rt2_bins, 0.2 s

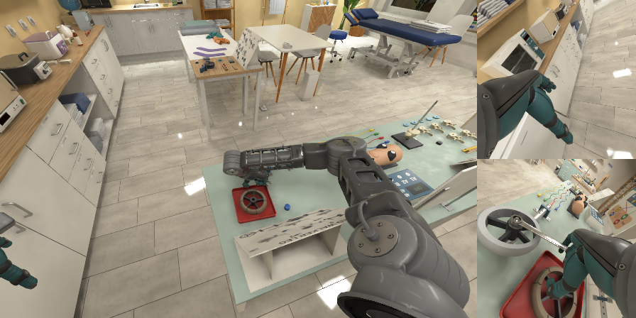R 380 -531 80, -2 0 -100, -64 -77 1, 41, tips 16 9 116, 15 88 116, 6 43 73, -10 40 66. L 598 58 390, 0 0 -100, -100 0 0, 96, tips 15 12 123, 21 -106 124, 4 -106 125, -13 -107 122. Head -60 47. Camera 200 -70 766, 35 -59 -73, -86 -51 0

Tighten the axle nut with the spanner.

0 120 120 127 128 127 139 197 128 128 128 128 127 128 128 128 128 128 128 128 128 128 128 128 128 128 0 128 128 128 128 128 128 128 128 128 128 128 128 128 128
